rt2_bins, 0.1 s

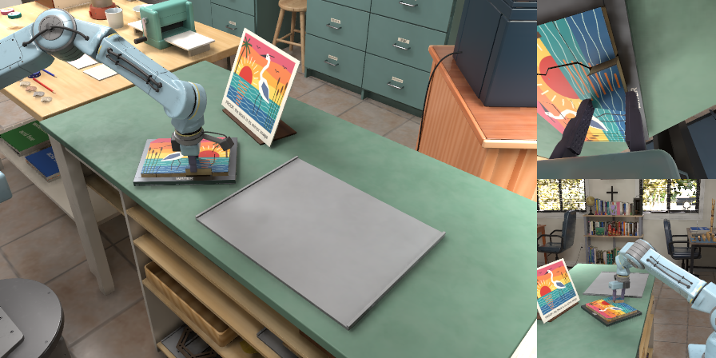R 501 -475 51, 8 8 -99, -71 -69 -11, 41. Base. Camera -122 -1306 754, 59 55 -59, 68 -74 -1

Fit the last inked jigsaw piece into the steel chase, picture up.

0 128 129 126 128 128 128 139 128 128 128
